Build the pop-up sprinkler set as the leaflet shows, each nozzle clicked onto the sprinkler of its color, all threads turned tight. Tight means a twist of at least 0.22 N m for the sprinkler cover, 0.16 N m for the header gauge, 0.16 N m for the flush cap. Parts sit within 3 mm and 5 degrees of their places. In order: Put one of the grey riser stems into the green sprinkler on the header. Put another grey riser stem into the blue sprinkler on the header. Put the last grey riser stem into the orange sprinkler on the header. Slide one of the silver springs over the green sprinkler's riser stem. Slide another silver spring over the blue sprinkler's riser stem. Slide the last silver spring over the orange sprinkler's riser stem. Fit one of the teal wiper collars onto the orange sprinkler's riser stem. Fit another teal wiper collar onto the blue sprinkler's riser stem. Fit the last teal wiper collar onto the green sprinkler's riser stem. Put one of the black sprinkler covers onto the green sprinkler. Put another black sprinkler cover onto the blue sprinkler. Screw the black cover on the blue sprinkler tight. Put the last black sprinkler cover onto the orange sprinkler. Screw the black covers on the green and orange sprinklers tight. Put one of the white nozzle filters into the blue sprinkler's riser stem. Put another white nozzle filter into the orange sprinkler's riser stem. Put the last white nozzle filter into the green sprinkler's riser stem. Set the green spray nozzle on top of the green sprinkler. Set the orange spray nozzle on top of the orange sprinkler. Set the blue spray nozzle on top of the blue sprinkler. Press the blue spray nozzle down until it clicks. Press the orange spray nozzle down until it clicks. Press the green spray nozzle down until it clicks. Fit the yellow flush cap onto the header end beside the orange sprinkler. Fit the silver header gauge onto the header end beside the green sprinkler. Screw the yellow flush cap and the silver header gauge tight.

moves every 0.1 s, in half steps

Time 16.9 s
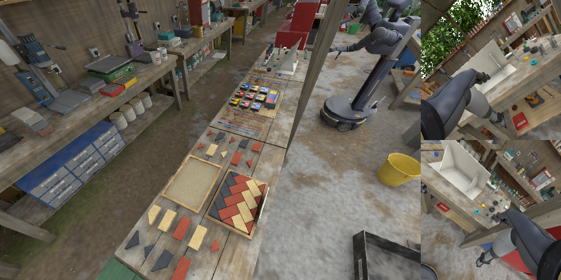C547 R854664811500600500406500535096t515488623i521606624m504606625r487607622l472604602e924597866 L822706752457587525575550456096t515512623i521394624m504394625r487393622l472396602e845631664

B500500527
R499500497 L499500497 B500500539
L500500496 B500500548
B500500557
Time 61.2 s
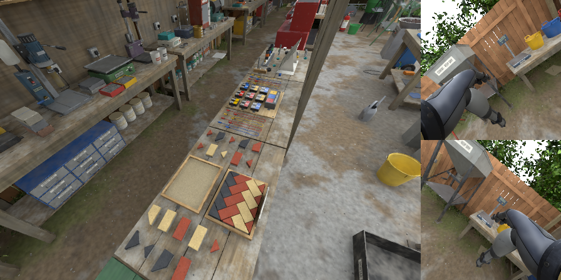C547 R170658000451587508414450513096t515488623i521606624m504606625r487607622l472604602e265688000 L130663000456587524576550458096t515512623i521394624m504394625r487393622l472396602e218688000

B561501496
B557501496
B551501496
B545501496
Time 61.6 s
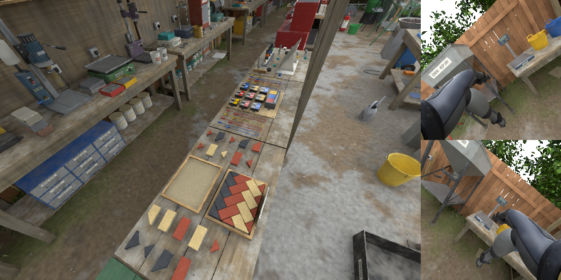C547 R147658000451587508414450514096t515488623i521606624m504606625r487607622l472604602e242688000 L106663000457587524576550458096t515512623i521394624m504394625r487393622l472396602e194688000

B538501496
B530501496
B521501497
B513501498
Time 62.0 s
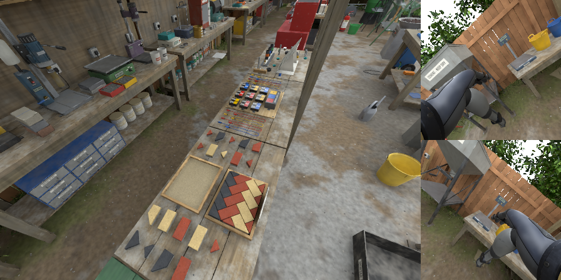C547 R135658000451587508414450514096t515488623i521606624m504606625r487607622l472604602e230688000 L093663000457587524576550458096t515512623i521394624m504394625r487393622l472396602e181688000

B506501499
B508501500
B517501501
B530501501
